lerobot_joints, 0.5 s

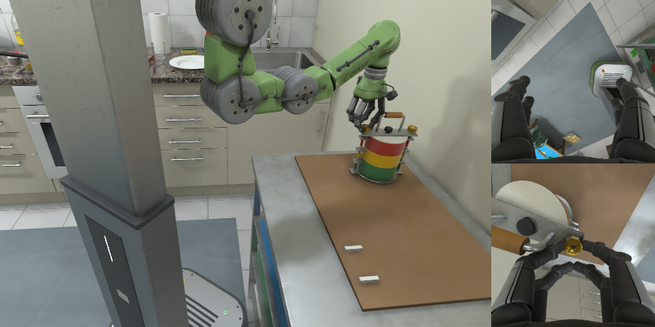R joints 26 -2 74 42 118 151 -57, 493 -398 188, 1 0 -100, -85 52 0, 20, tips 18 -18 147, 18 19 146, -18 7 143, -18 -6 143. L joints 49 -29 91 55 71 -160 112, 325 477 195, 0 0 -100, 0 -100 0, 126, tips 18 74 147, 18 -74 147, -18 -74 147, -18 74 147. Torso joints 806. Base. Camera -460 -579 629, 70 44 -56, 55 -83 3
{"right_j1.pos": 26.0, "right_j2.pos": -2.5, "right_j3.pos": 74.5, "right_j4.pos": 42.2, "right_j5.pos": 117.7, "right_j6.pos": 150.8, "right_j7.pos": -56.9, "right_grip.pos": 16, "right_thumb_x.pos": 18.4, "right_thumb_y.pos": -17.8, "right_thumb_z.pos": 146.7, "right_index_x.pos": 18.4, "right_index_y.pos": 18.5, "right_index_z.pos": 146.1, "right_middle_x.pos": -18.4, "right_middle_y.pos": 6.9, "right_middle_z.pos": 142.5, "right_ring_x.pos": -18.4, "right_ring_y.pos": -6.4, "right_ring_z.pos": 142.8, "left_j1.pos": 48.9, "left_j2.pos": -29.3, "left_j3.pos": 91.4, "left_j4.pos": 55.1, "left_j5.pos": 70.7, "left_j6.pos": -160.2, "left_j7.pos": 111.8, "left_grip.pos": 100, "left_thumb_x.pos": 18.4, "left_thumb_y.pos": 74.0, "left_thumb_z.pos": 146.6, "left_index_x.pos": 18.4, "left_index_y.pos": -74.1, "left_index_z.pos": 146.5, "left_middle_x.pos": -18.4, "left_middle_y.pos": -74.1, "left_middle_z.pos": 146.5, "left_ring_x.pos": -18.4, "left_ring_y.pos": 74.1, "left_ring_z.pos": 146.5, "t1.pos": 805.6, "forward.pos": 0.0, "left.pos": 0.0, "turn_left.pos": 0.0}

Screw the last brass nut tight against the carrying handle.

{"right_j1.pos": 26.3, "right_j2.pos": -6.9, "right_j3.pos": 82.4, "right_j4.pos": 36.4, "right_j5.pos": 121.7, "right_j6.pos": 145.9, "right_j7.pos": -85.6, "right_grip.pos": 20, "right_thumb_x.pos": 18.5, "right_thumb_y.pos": -20.8, "right_thumb_z.pos": 147.0, "right_index_x.pos": 18.4, "right_index_y.pos": 21.5, "right_index_z.pos": 146.4, "right_middle_x.pos": -18.4, "right_middle_y.pos": 9.4, "right_middle_z.pos": 142.9, "right_ring_x.pos": -18.4, "right_ring_y.pos": -8.5, "right_ring_z.pos": 142.9, "left_j1.pos": 48.9, "left_j2.pos": -29.3, "left_j3.pos": 91.4, "left_j4.pos": 55.0, "left_j5.pos": 70.7, "left_j6.pos": -160.2, "left_j7.pos": 111.8, "left_grip.pos": 100, "left_thumb_x.pos": 18.4, "left_thumb_y.pos": 74.0, "left_thumb_z.pos": 146.6, "left_index_x.pos": 18.4, "left_index_y.pos": -74.1, "left_index_z.pos": 146.5, "left_middle_x.pos": -18.4, "left_middle_y.pos": -74.1, "left_middle_z.pos": 146.5, "left_ring_x.pos": -18.4, "left_ring_y.pos": 74.1, "left_ring_z.pos": 146.5, "t1.pos": 805.6, "forward.pos": 0.0, "left.pos": 0.1, "turn_left.pos": 0.0}
